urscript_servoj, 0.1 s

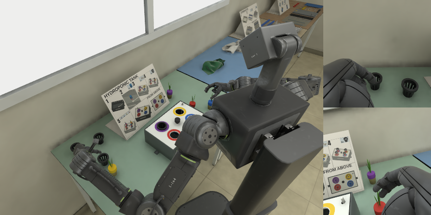R joints 32 72 -56 133 30 -31 103, 444 -139 203, 11 76 -65, 99 -14 0, 54, tips 12 6 105, 20 72 105, 5 72 105, -8 34 56, -18 33 50. L joints -28 40 55 101 76 -64 21, 366 563 188, 42 -49 -77, -76 -65 0, 53, tips 12 6 105, 13 -84 105, 5 -36 62, -8 -34 56, -18 -32 50. Torso joints 829. Base. Camera -264 518 947, 66 -32 -68, -44 -90 0
servoj([0.5653, 1.2557, -0.9815, 2.3144, 0.5255, -0.5470, 1.7894]) # right
rq_move(85) # right
set_thumb([0.012, 0.006, 0.105]) # right
set_index([0.020, 0.072, 0.105]) # right
set_middle([0.005, 0.072, 0.105]) # right
set_ring([-0.008, 0.034, 0.056]) # right
set_little([-0.018, 0.033, 0.050]) # right
servoj([-0.4900, 0.7066, 0.9640, 1.7628, 1.3257, -1.1137, 0.3741]) # left
rq_move(87) # left
set_thumb([0.012, 0.006, 0.105]) # left
set_index([0.013, -0.084, 0.105]) # left
set_middle([0.005, -0.036, 0.062]) # left
set_ring([-0.008, -0.034, 0.056]) # left
set_little([-0.018, -0.032, 0.050]) # left
set_torso([0.829])
set_base([0.000, 0.000, 0.0000])

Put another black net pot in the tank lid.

set_thumb([0.013, 0.006, 0.105]) # right
set_index([0.020, 0.072, 0.106]) # right
servoj([-0.4843, 0.6891, 0.9566, 1.7020, 1.3471, -1.0951, 0.2964]) # left
set_index([0.013, -0.083, 0.105]) # left
